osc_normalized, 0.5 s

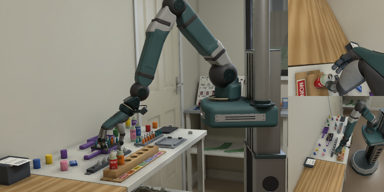R 498 186 118, 3 1 -100, 93 36 3, 32, tips 15 24 124, 21 70 125, 4 70 126. Base. Camera 245 1611 487, 9 -99 -12, -100 -8 -4

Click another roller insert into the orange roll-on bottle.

[0.272, -0.396, -0.030, -0.010, 0.032, -0.245, 0.34, 0.000, 0.000, 0.000, 0.000, 0.000, 0.000, 0.000, 0.000, 0.000, 0.000, 0.000, 0.000]
